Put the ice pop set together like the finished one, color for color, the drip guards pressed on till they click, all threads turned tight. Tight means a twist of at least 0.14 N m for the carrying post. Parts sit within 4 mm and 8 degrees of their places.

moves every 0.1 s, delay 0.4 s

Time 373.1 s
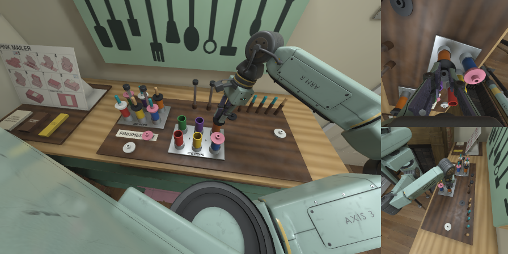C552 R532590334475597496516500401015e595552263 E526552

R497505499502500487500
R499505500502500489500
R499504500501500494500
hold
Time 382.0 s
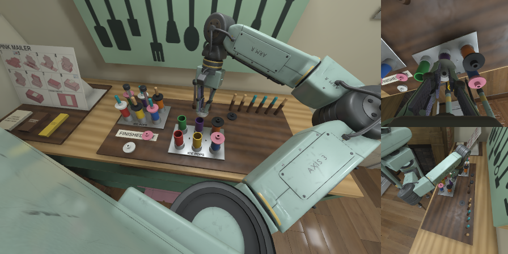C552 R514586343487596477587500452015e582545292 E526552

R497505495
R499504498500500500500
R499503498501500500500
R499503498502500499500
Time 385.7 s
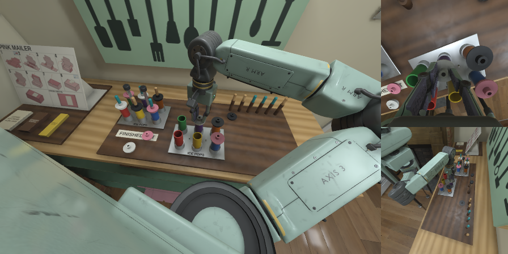C552 R511593336500600500587500451029e584540284 E526552

R520496531
R525509536
R529518537
R533522533
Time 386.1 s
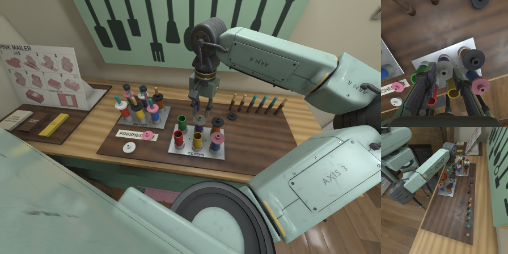C552 R513586340500600500587500451036e584539284 E526552

R537523528
R542523521
R546523515
R547523510
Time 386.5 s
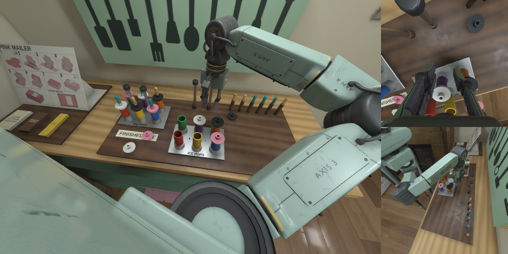C552 R524590354500600499587500451036e583542287 E526552

R545522506
R537519504
R526514503
R513508502
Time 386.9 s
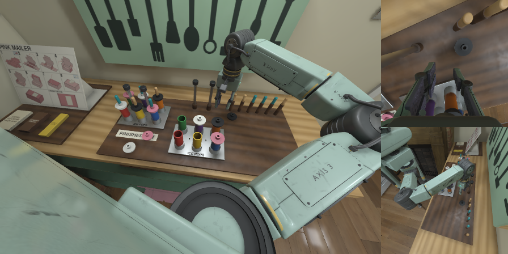C552 R542599362500600499587500451036e587549286 E526552

hold
R501501500
hold
hold
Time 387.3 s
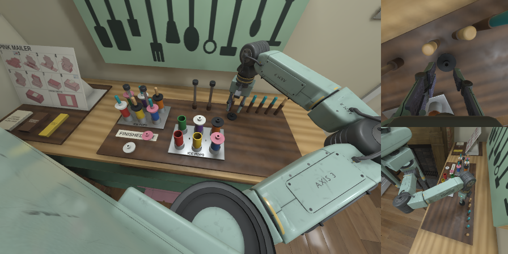C552 R556607364500600500587500451036e590555281 E526552

R500508500
R500517499
R500522499
R500520500500500500464
R500513500
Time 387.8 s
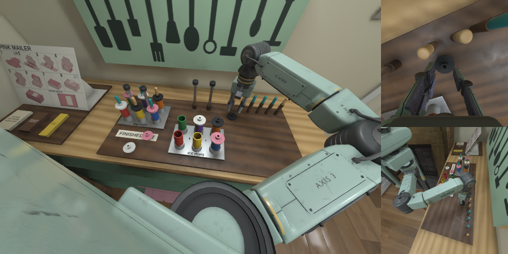C552 R556607364500600500587500451036e591555281 E526552

R500506500
hold
hold
hold
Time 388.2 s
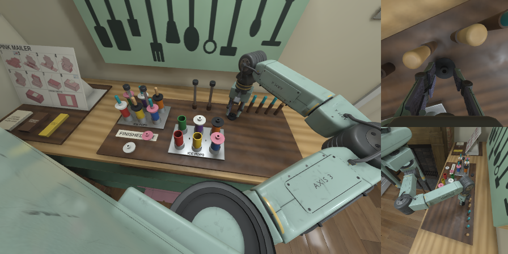C552 R557615364500600500587500451036e592559281 E526552

hold
hold
R499491499
R499481496500501500500
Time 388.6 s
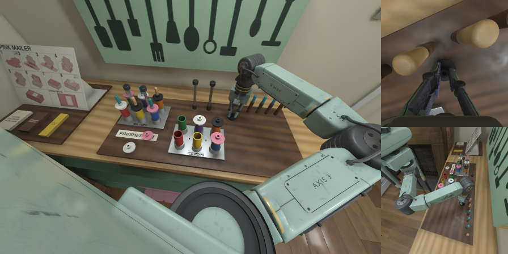C552 R557616364500600500587500451016e592560281 E526552

R498469487500505500500
R496462476500510500500
R494464465500515500500
R492470457499518500500
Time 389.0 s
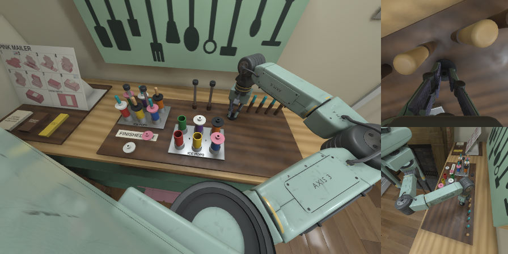C552 R556615364500600500587500451015e592559281 E526552

R491476453499519501500e503479461
R490480453499519501500
R486482458497519502500
R482482463496520504500
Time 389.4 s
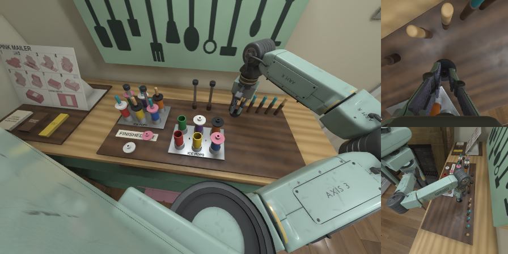C552 R555601355500600501580500441015e593551273 E526552

R476482468496520506500
R470482473496520506500
R464482479497520506500e497491496
R460483483497520507500e499497503
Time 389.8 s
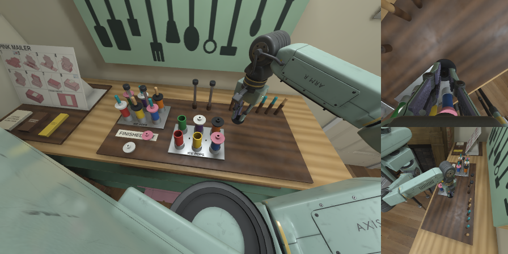C552 R550592336500600500561500421015e593543258 E526552

R457485486498519507500e501503509
R457488487498519507500e500504511
R460497488499517507500e502508510
R468508490499514507500e506516509
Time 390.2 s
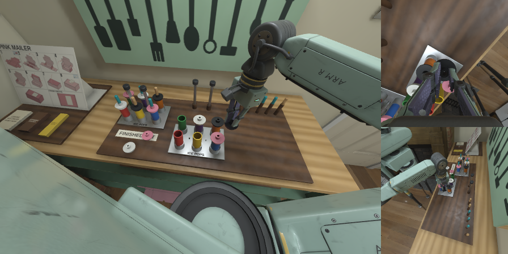C552 R538584324492600497536500407015e592538252 E526552

R480516494499509507500e508521506
R491518498499504507500e508522501
R497512500e505513498
Re502505499
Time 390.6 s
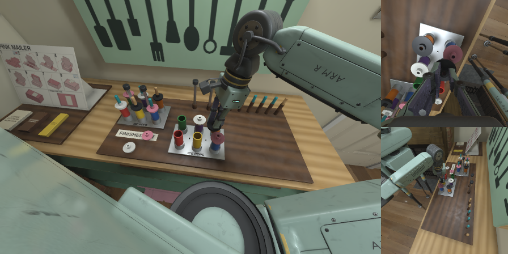C552 R521579319483598498510500401015e592539255 E526552

R500500500
hold
R500500500
R495503500
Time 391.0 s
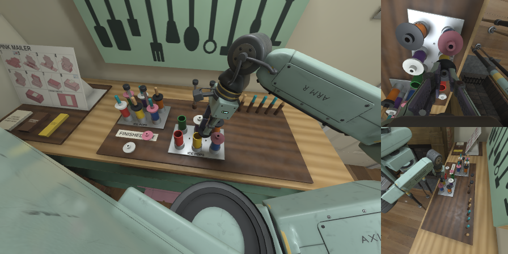C552 R516586317474597499502499400015e595546256 E526552

R490506500500501500500
R489507499
R490506499
R494505500
R497504500
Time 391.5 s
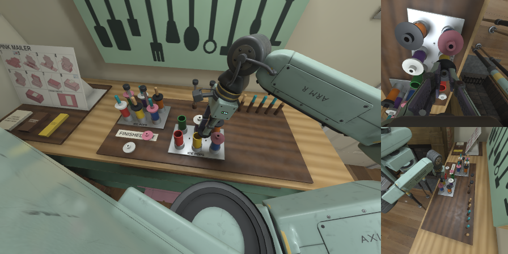C552 R515586317474597499502499400015e594546257 E526552

R498503500
R498503500501500498500
R497502500501500495500
R496501500500500492500
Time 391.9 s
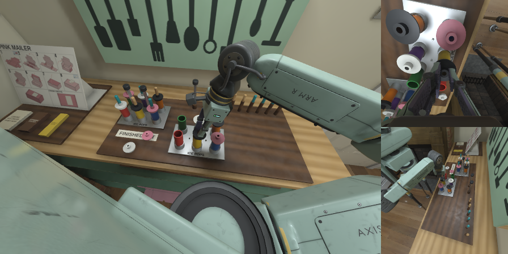C552 R511589317475597499502499400015e594545259 E526552

R495502500500500489500e490484520
R496503500500500487500e490490528
R497504500500499487500e492496529
R498505500500499489500e492499527
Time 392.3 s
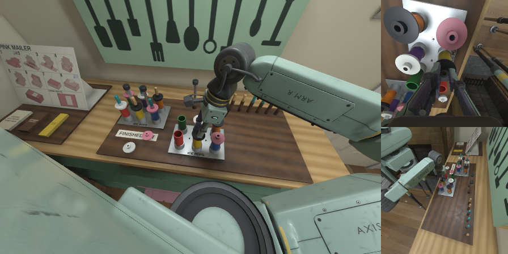C552 R510590317477597500501500400015e593544260 E526552

R499504500500500493500e495501517
hold
hold
hold
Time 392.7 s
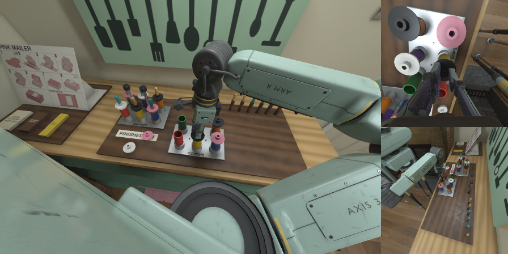C552 R509591317494600500502500400015e589539270 E526552

R500507500
R500511500
R501514500
R501516500
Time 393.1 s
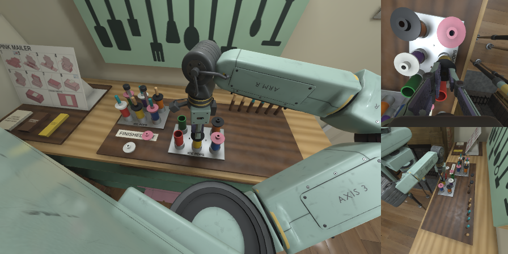C552 R508592317500600500502500400015e587539275 E526552

R500517500
hold
R501509500
R501503500
